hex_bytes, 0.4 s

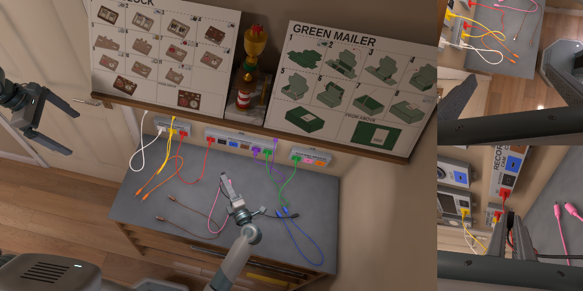R 73 1164 551, -38 10 92, 12 99 -5, 12. L -420 796 525, 43 90 3, 8 0 -100, 128. Base. Camera 1285, 4 85 52, 100 -4 0

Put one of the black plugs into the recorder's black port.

9337B4BEC8C97C78C7FFF800800800800800800000800800800
